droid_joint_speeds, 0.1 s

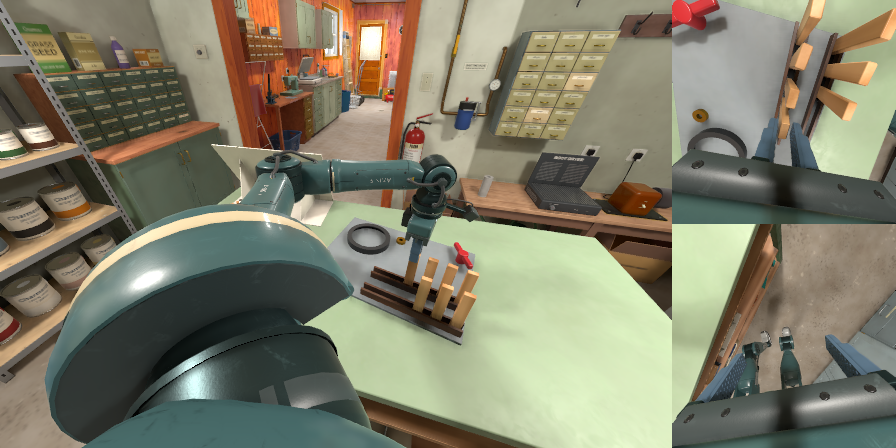R joints 131 42 -125 120 -66 72 -115, 379 -171 1079, 0 0 -100, 0 -100 0, 110. L joints 71 69 -71 99 -96 92 -28, 445 383 985, 0 0 -100, -84 -55 0, 19. Torso joints 444. Base. Head 63 35. Camera 69 78 1389, 37 72 -58, 89 -46 0

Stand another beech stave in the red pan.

[0.00, 0.00, 0.00, 0.00, 0.00, 0.00, 0.00, 0.00, -0.09, 0.00, -0.03, -0.01, -0.05, -0.11, -0.01, 0.83, 0.000, 0.000, 0.000, 0.00, 0.00, 0.00]
